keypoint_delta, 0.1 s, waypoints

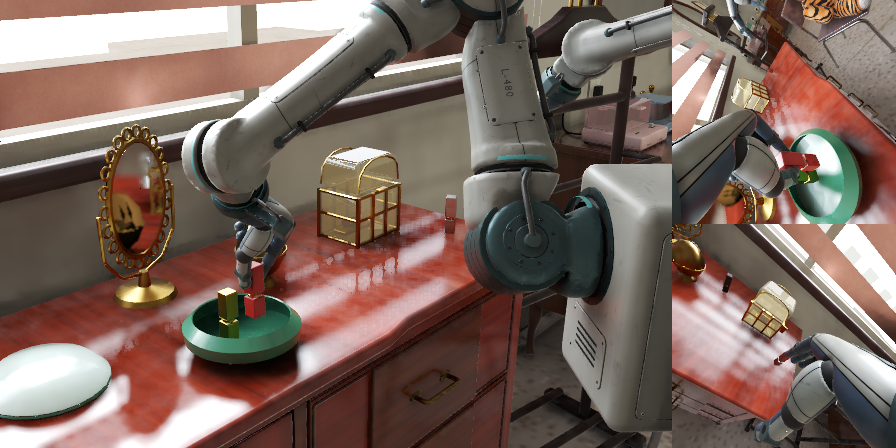R 300 333 1222, 1 100 -1, -68 1 73, 93, tips 15 -10 122, 21 103 119, 4 105 123, -13 105 119, -28 101 98. L -102 394 899, -29 94 18, -54 0 -84, 2, tips 16 -28 122, 17 -58 122, 7 -32 70, -8 -29 64, -17 -31 56. Camera 508, 0 34 94, 100 -1 0

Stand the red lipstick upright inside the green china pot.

R499500499501501502501500501 L500504501502500502497500495t501483495i501515495m500500501r500500499l501501501
